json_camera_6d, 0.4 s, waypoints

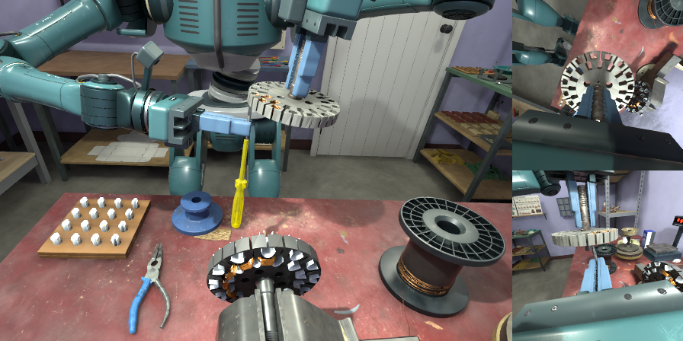R -19 -65 428, 99 16 0, -7 39 -92, 3. L 59 -123 408, -19 82 54, 29 57 -77, 17. Base. Camera 432, 4 -84 -53
{"right": {"position": [-0.019, -0.065, 0.428], "rotation": [0.146, -0.905, -0.399, -0.067, 0.393, -0.917], "gripper": 0.003}, "left": {"position": [0.059, -0.123, 0.408], "rotation": [0.939, -0.014, 0.343, 0.289, 0.573, -0.767], "gripper": 0.017}, "base": [0.000, 0.000, 0.000]}

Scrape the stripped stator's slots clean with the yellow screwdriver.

{"right": {"position": [-0.019, -0.067, 0.428], "rotation": [0.196, -0.886, -0.419, -0.062, 0.415, -0.908], "gripper": 0.000}, "left": {"position": [0.061, -0.126, 0.405], "rotation": [0.935, -0.022, 0.354, 0.304, 0.566, -0.766], "gripper": 0.000}, "base": [0.000, 0.000, 0.000]}
